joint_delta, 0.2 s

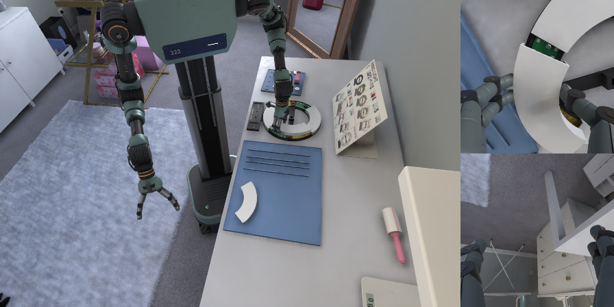R joints -13 10 101 9 -54 -88, 470 -290 137, 55 0 -83, 0 100 0, 126, tips 0 -75 146, 12 74 147, -12 74 147. L joints -51 29 111 19 -57 -37, 127 353 65, 3 1 -100, -65 76 -1, 51, tips 0 34 145, 12 -34 146, -12 -34 147. Torso joints 880. Base. Camera 1085 -78 1121, -63 10 -77, 25 96 -8

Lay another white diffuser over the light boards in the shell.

Rt500500500i500500500m500500500 L499499499499501500485t500479495i500516497m500517497 B500500500
